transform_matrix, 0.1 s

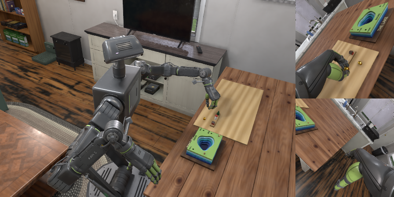R 301 -419 1086, -1 -1 -100, 100 0 -1, 96, tips 15 -12 123, 21 106 124, 4 106 125, -13 107 122, -28 104 102. L 542 304 926, 1 0 -100, -73 69 -1, 7, tips 15 -35 124, 24 -57 125, 6 -57 126, -10 -40 60, -21 -39 54. Base. Camera 447 -947 1829, -20 79 -58, 96 27 2
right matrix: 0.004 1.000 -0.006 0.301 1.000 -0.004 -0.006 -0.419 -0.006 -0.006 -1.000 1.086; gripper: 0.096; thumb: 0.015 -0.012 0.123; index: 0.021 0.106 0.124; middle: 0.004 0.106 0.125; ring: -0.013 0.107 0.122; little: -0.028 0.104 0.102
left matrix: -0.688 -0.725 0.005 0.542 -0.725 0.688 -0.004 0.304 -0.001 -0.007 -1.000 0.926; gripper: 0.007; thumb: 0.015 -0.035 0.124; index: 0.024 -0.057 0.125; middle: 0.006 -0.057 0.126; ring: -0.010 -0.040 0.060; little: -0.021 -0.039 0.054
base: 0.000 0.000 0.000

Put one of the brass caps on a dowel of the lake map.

right matrix: 0.004 1.000 -0.006 0.301 1.000 -0.004 -0.005 -0.419 -0.005 -0.006 -1.000 1.085
left matrix: -0.638 -0.770 0.002 0.558 -0.770 0.638 -0.002 0.253 0.001 -0.003 -1.000 0.943; gripper: 0.000; thumb: 0.016 -0.044 0.121; index: 0.023 -0.053 0.124; middle: 0.006 -0.052 0.124; ring: -0.010 -0.040 0.058; little: -0.021 -0.039 0.053
